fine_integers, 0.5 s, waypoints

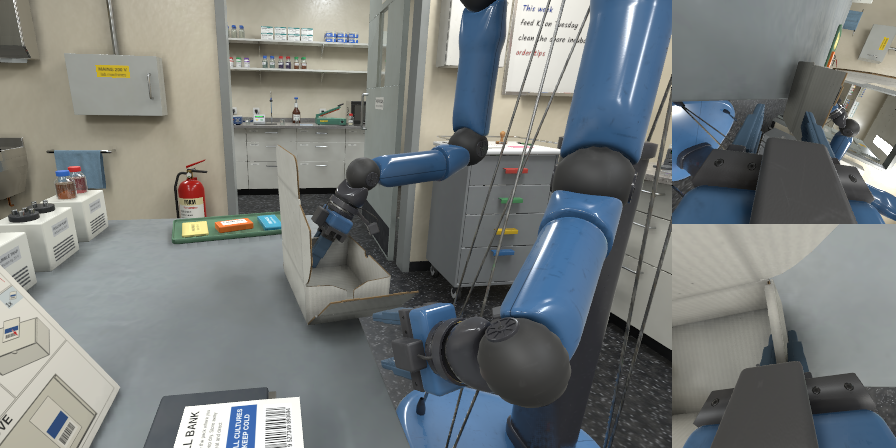R 484 -92 806, 52 7 -85, 14 -99 0, 13. L 408 276 832, 28 -85 -44, 13 -42 90, 55. Base. Camera 562 739 1152, -15 -94 -30, -99 15 2
48352,-9156,80559,-29773,-2046,-8531,1340,40786,27635,83243,20071,3124,1993,5453,0,0,0

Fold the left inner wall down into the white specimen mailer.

48309,-9310,79844,-29669,-1968,-8848,940,42347,19552,86638,23202,1831,798,5453,9,20,6
